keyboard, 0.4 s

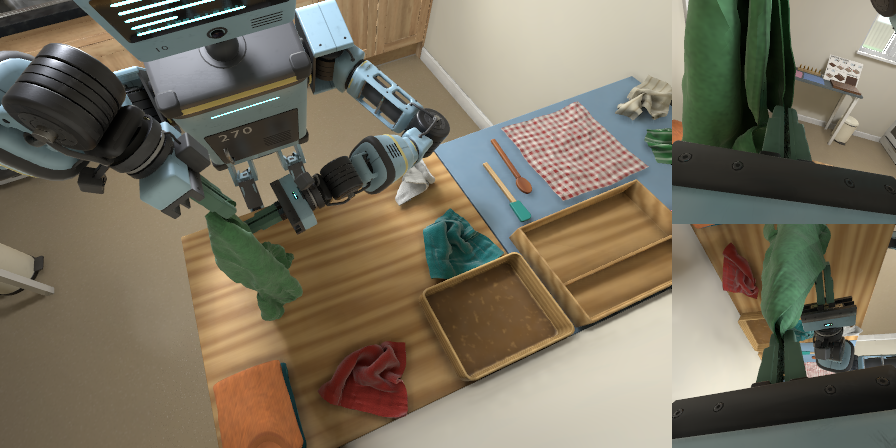R -181 387 240, 37 93 -1, -39 16 91, 4. L -199 553 294, -88 9 -47, -47 -2 88, 3. Base. Camera 1704, -4 88 47, 100 5 0

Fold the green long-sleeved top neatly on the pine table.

R> x1 L> r1 s3 z43
